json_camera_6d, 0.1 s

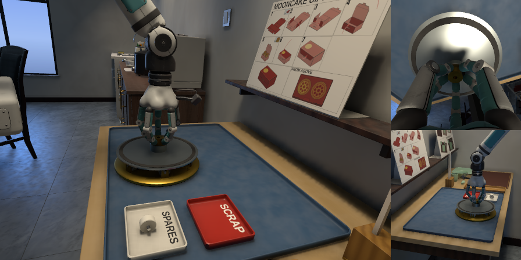R -103 20 659, -7 94 34, -87 11 -49, 30, tips 0 -22 147, 23 -7 146, 14 19 147, -14 20 147, -23 -7 147. Camera 342, 7 -94 -34
{"arm": {"position": [-0.103, 0.020, 0.659], "rotation": [0.494, 0.327, -0.806, -0.867, 0.109, -0.487], "gripper": 0.030, "thumb": [0.000, -0.022, 0.147], "index": [0.023, -0.007, 0.146], "middle": [0.014, 0.019, 0.147], "ring": [-0.014, 0.020, 0.147], "little": [-0.023, -0.007, 0.147]}}

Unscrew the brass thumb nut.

{"arm": {"position": [-0.103, 0.020, 0.659], "rotation": [0.494, 0.329, -0.805, -0.867, 0.109, -0.487], "gripper": 0.027, "thumb": [0.000, -0.022, 0.146], "index": [0.017, -0.006, 0.147], "middle": [0.011, 0.016, 0.146], "ring": [-0.015, 0.019, 0.147], "little": [-0.023, -0.008, 0.147]}}
